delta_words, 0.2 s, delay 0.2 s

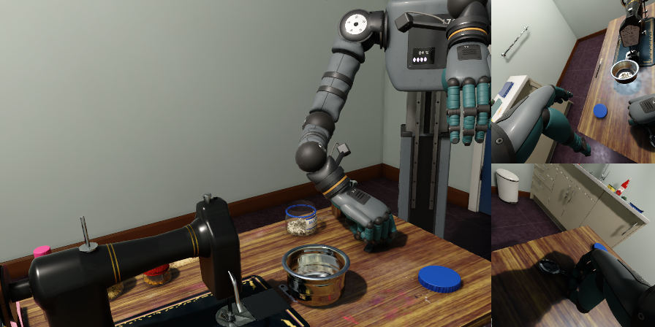R 228 454 795, 14 99 5, 78 -8 -62, 0, tips 18 37 105, 19 54 107, 6 45 63, -10 43 56, -22 42 51. L 335 198 717, 0 100 0, 32 0 95, 96, tips 15 12 123, 21 -106 124, 4 -106 125, -13 -107 122, -28 -104 102. Camera 450, -2 31 95, 100 7 0

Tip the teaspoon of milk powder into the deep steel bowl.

R right 0 open 1t500497500i500501500r500499500l501500501 L right 0 tipaway 0
